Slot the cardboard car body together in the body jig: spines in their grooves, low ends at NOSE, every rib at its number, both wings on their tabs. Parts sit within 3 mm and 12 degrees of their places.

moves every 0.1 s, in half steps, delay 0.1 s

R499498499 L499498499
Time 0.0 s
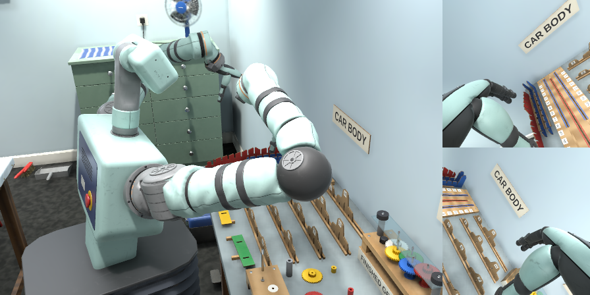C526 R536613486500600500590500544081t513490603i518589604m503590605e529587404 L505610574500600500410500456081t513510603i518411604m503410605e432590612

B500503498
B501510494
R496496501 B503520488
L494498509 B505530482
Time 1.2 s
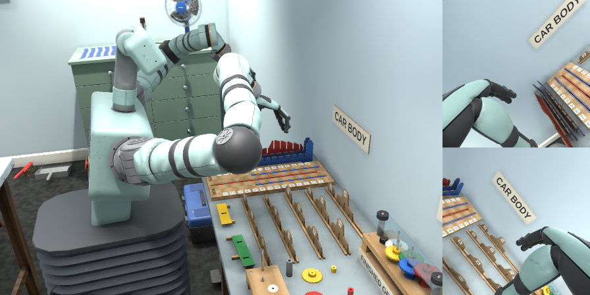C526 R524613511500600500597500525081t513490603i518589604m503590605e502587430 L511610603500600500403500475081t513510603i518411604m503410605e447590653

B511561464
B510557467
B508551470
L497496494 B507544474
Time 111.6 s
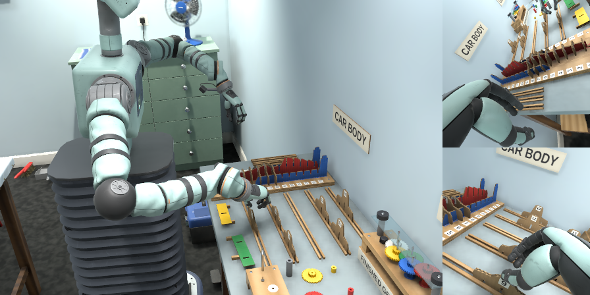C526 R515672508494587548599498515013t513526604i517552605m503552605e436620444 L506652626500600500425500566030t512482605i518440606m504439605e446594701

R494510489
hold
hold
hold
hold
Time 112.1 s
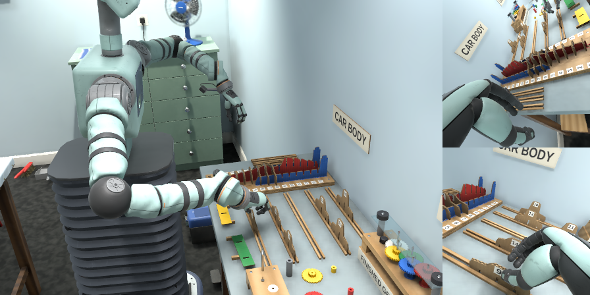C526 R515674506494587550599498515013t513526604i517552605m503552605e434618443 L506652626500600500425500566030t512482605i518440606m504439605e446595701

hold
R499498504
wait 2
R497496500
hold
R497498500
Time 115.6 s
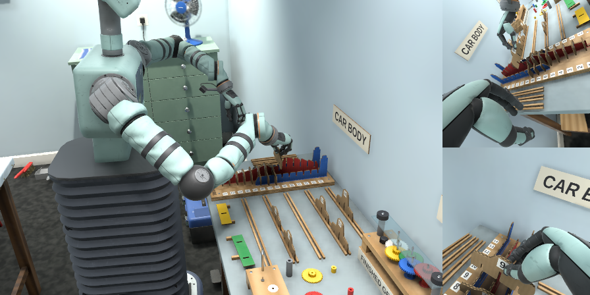C526 R542659570496587549599497515000t513533604i517546605m503545606e476636484 L506652627500600500425500566030t512482605i518440606m504439605e446594701

R501514501501500499500
hold
Rt500510496
hold
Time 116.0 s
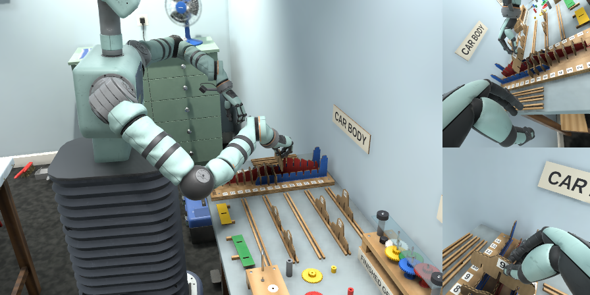C526 R542662571496587550599496515000t513533604i517546605m503545606e476637487 L506652627500600500425500566030t512482605i518440606m504439605e446594701

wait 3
R497498497
hold
hold
R497498497500496494500
R497498497499494490500
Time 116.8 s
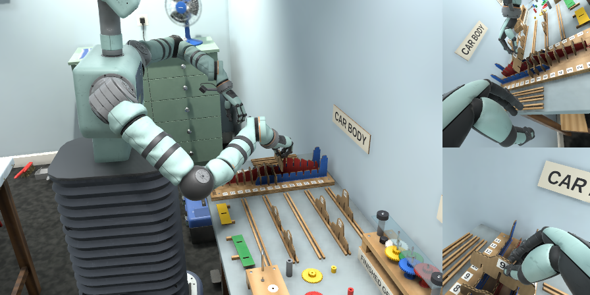C526 R542662571496587550599496515000t513533604i517545605m503544606e476638487 L506652627500600500425500566030t512482605i518440606m504439605e446594701

R497498497501494490500
R497500497500494492500
R499512499
R499526499497498497500
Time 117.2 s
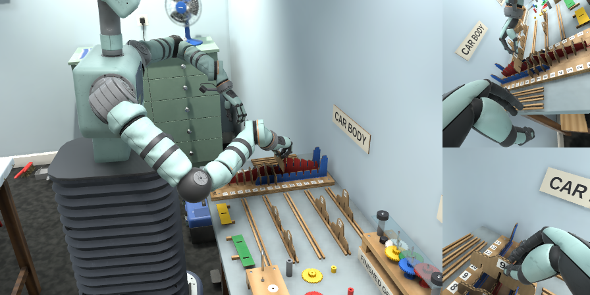C526 R542663570500587549597489520000t513533604i517545605m503544606e474638485 L506652627500600500425500566030t512482605i518440606m504439605e446594701

R499528499496500499500
R499524499494500500500
R497520500
R497516500
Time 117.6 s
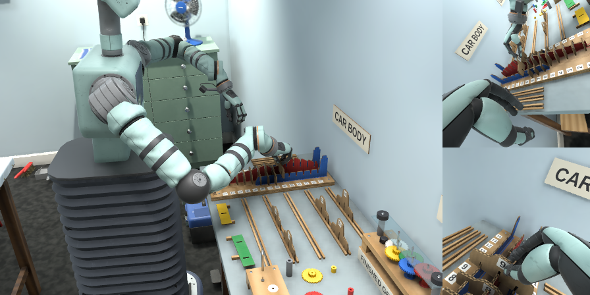C526 R542669570500588547597489520000t513533604i517545605m503544606e473640486 L506652627500600500425500566030t512482605i518440606m504439605e446594701

R499512499
R499506499
hold
hold
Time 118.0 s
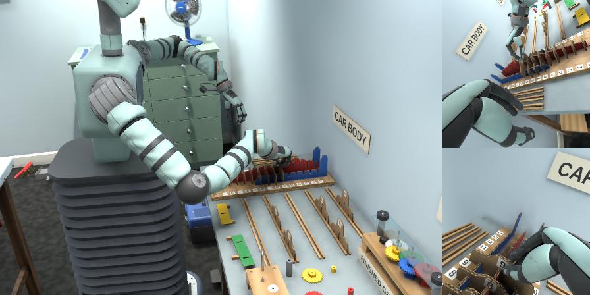C526 R542671570500589546597489520000t513533604i517545605m503544606e473641487 L506652627500600500425500566030t512482605i518440606m504439605e446594701

Rt499508497i500495498m501496498
R499498499500502500500t500503499i500498499m500499499
Rt500499500i500501500m500501500
Rt500499500m500501500
R497498500500498500500t500498500i500502500m500502500
Rt500498500i500503500m500503500
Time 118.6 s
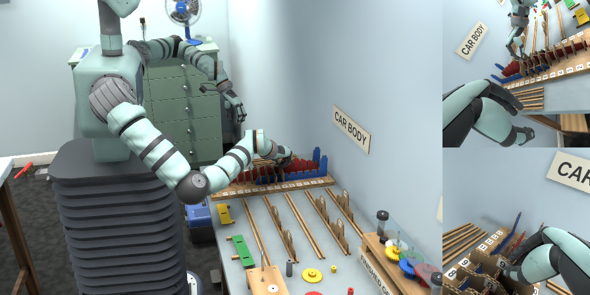C526 R542672570500589546597489520002t513531604i517547605m503546606e473641487 L506652627500600500425500566030t512482605i518440606m504439605e446594701

R499496499t500496500i500505500m500506500
Ri500506500
R497490500499502499500i500506500
R497482500494502500500i500505501
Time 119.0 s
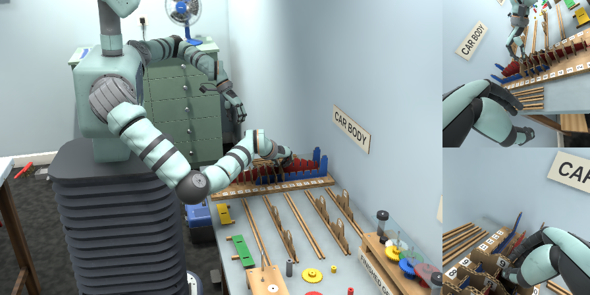C526 R542672570500589546597489520010t513528604i517551605m503551606e473641487 L506652627500600500425500566030t512482605i518440606m504439605e446594701

R494476503486502503500m501500499
R493474504476504502500
R493480504472504500500i501499500
R492486506470504502500i501498500
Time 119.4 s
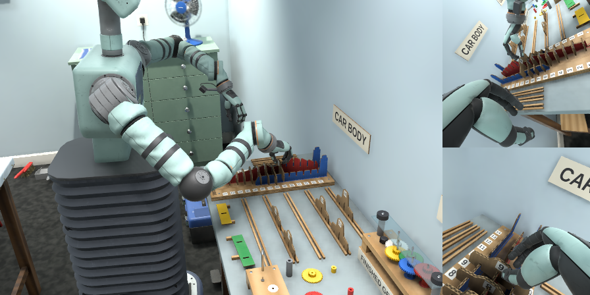C526 R541668570500592539598492519014t513527604i517555606m503552605e476639489 L506652627500600500425500566030t512482605i518440606m504439605e446594701

R492492506469504500500i500497500
R493496504469504500500
R493500504469504503500
R493504504470504502500i500499500
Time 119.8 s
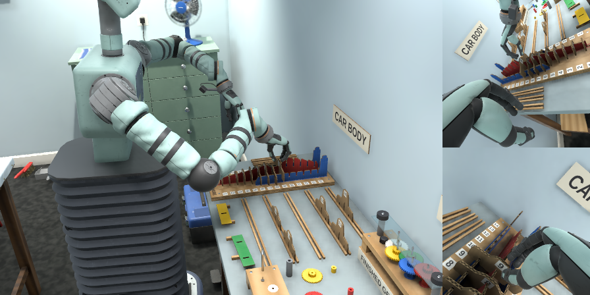C526 R540667571501599514598497517013t513527604i518553606m504552605e481636496 L506652627500600500425500566030t512482605i518440606m504439605e446594701

R496510501482502499500
R497514500
R497516500
R497516497
